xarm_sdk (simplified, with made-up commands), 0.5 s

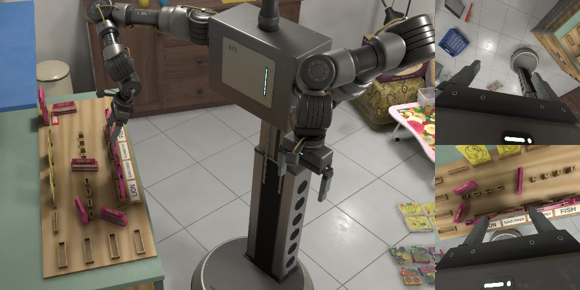R 369 -433 229, 34 -19 -92, -49 -87 0, 86. L 409 433 572, 0 0 -100, 0 -100 0, 110. Base. Camera 1228 952 1439, -56 -55 -62, -71 70 2
right.set_servo_cartesian([369.2, -432.7, 229.0, 179.9, -23.1, -29.3])
right.set_gripper_position(667)
left.set_servo_cartesian([408.7, 433.3, 572.2, 180.0, 0.0, 0.0])
left.set_gripper_position(850)
base.move(0.0, 0.0, 0.0)

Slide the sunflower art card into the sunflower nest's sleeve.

right.set_servo_cartesian([368.7, -433.3, 155.5, 179.9, -23.1, -29.3])
right.set_gripper_position(644)
left.set_servo_cartesian([409.1, 432.8, 572.2, 180.0, 0.0, 0.0])
